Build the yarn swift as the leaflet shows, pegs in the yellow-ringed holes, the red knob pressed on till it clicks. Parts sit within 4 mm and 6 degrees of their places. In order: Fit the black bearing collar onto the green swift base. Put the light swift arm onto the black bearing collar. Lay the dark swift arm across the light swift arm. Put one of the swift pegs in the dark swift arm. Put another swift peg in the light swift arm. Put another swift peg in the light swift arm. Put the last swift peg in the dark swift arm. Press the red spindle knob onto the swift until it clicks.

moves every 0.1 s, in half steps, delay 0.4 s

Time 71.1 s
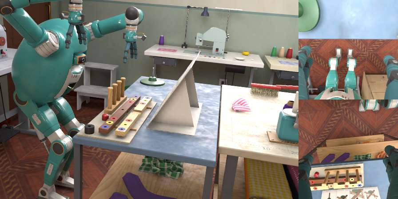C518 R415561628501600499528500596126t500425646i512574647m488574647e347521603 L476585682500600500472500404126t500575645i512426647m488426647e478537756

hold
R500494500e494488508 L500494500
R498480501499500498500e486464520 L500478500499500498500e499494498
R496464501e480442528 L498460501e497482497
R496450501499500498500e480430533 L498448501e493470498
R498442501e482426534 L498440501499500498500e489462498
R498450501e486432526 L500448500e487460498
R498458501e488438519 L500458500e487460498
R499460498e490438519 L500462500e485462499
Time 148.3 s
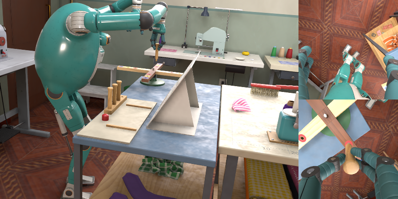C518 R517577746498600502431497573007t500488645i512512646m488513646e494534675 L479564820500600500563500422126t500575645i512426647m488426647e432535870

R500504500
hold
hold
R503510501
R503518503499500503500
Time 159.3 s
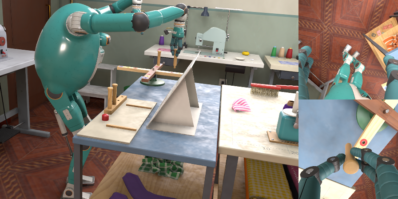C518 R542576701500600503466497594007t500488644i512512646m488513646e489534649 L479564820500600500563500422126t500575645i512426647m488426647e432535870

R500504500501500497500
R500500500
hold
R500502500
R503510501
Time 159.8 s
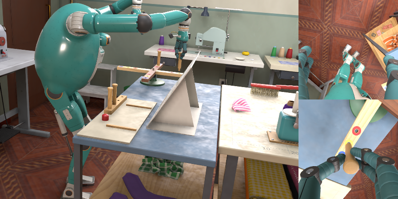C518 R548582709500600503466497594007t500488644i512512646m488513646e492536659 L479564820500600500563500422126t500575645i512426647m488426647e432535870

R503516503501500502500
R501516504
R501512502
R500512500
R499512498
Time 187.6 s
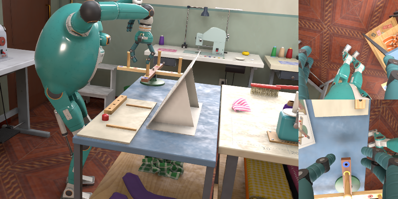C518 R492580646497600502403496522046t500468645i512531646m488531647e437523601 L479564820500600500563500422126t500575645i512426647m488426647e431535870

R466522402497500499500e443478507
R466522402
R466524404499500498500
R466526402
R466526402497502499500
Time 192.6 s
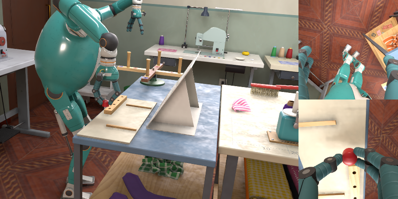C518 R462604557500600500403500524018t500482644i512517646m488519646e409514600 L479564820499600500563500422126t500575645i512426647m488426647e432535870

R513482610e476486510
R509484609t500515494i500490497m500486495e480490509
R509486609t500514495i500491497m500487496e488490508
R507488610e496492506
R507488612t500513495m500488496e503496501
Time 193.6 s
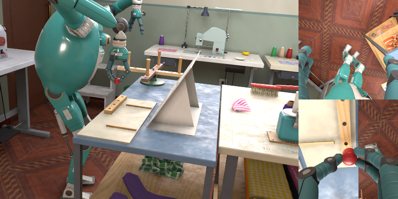C518 R468594610500600499403500524018t500483645i512518646m488519646e400506605 L479564820500600500563500422126t500575645i512426647m488426647e432535870

R514492612502498499500t500516493i500489496m500485495
R518494610
R521494609
R526494610
R530494608t500510496i500494498m500490496e647572533
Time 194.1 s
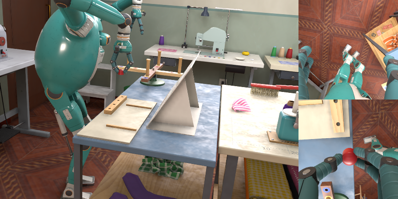C518 R470591640500600499403500524018t500483645i512517646m488519646e410510602 L479564820499600500563500422126t500575645i512426647m488426647e432535870

R533494607e644562553
R539496605500500500500e635550571
R545500603t500511496e621540585
R552498600
R555500597t500512495i500493497m500488496
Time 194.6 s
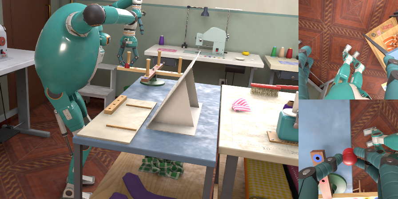C518 R476589670500600500403500523018t500483645i512517646m488519646e445528602 L479564820500600500563500422126t500575645i512426647m488426647e432535870

R561504591500498500500
R568504586
R573506582t500514494i500491497m500487495
R576510577t500517493i500489497m500484495
R567514563t500519492i500487496m500483494
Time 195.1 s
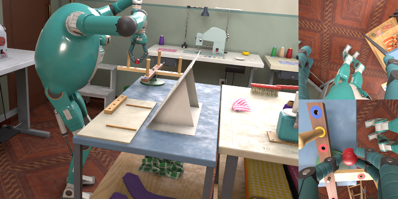C518 R489588698500600500403500523018t500482645i512518646m488519646e476539625 L479564820500600500563500422126t500575645i512426647m488426647e432535870

R554518547
R535522526
R517522511t500517493i500488496
R507514502t500514494i500490497m500486495
Rt500510496i500494498m500489496
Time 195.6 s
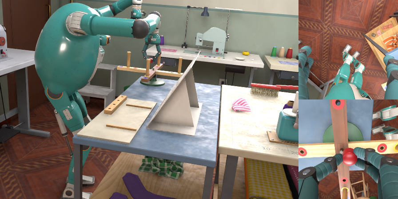C518 R508590719499600499403499523018t500483644i512517646m488519646e489542648 L479564820499600500563500422126t500575645i512426647m488426647e432535870

hold
hold
R495504487
R491508475
R492510477
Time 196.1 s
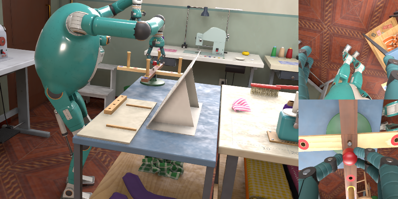C518 R513594723500600500403500523018t500483644i512518646m488519646e491545652 L479564820500600500563500422126t500575645i512426647m488426647e431535870

R496508489
R499508496
R500510500
R500512500
R500512500
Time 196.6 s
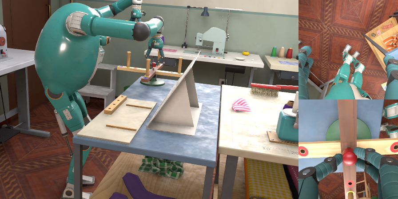C518 R512596719500600500403500523018t500482645i512518646m488519646e489545648 L479564820500600500563500422126t500575645i512426647m488426647e431535870

R500514500
R500518500
R498520501
R498520501
R500526500t500512495i500493498m500488496
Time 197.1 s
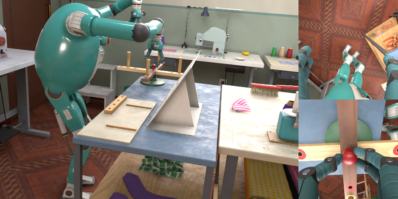C518 R512599719500600500403500523018t500482645i512518646m488519646e489547648 L479564820500600500563500422126t500575645i512426647m488426647e431535870

R500530500t500516493i500491497m500486495
Rt500519492i500488496m500484494
Rt500521491i500485494m500484494
Rt500522490i500484494m500483494
hold
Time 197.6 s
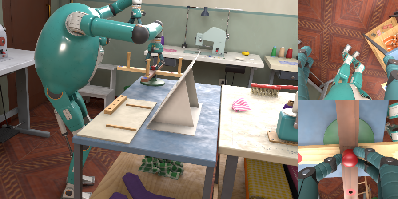C518 R512603719500600500403500523016t500483644i512517645m488517645e489549648 L479564820500600500563500422126t500575645i512426647m488426647e431535870

R497516499i500484494
R497520499m500483494
R497524499
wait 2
R497514499
R497504499
R498496501
R498492501
hold
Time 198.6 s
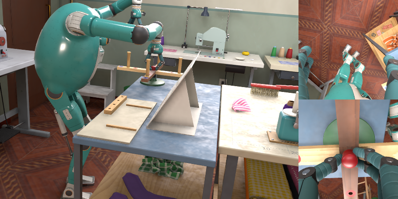C518 R512603719501600501403500522015t500484643i512516645m488516644e489550648 L479564820500600500563500422126t500575645i512426647m488426647e431535870

hold
hold
Rt500520491i500486495m500484495
R500494500t500519492i500487495m500485495
R500492500m500486495
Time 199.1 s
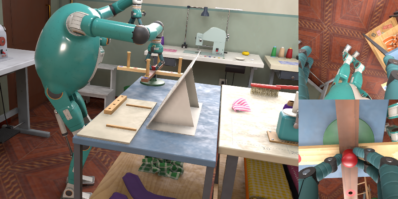C518 R512603719500600500403500523016t500483644i512516645m488517645e489549648 L479564820500600500563500422126t500575645i512426647m488426647e431535870

R500490500t500518492i500488495
Rt500516493i500489496m500488495
Rt500515494i500490496m500489496
Rt500513494i500491496
Rt500513495i500491497m500490497
Rt500509496i500494497m500493497
R498496501t500503499i500498499m500497499
R498498501t500499500i500501500m500501500
R498496501t500498500i500502500m500502500
R500492500t500497500i500503500m500503500
R499484498t500497500i500504500m500504500
R499476498t500488500i500513500m500513500
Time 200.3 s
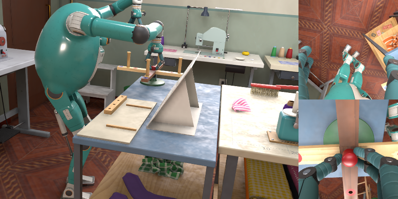C518 R512602719500600500403500523018t500482645i512518646m488518646e489549648 L479564820500600500563500422126t500575645i512426647m488426647e431535870

R500460500t500482500i500518500m500517500
R500442500i500515500
R500422500
R498410501
R488404502e498430505
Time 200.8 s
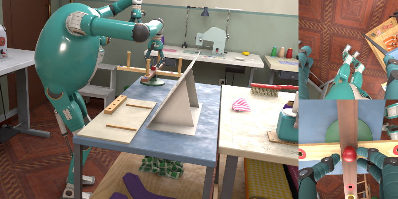C518 R512598719500600500403500523035t500474646i512526647m488526647e489547648 L479564820500600500563500422126t500575645i512426647m488426647e431535870

R473408503e492420503
R453418506e487422498
R435430508e484430497
R423444510e487450498
R417454510e489460504
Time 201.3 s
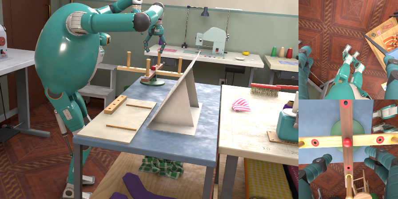C518 R510575719500600500403500522059t500461645i512538646m488537647e489534649 L479564820499600500563500422126t500575645i512426647m488426647e432535870

R419460511e491468505
R427468511
R443474507
R460480506
R480490503
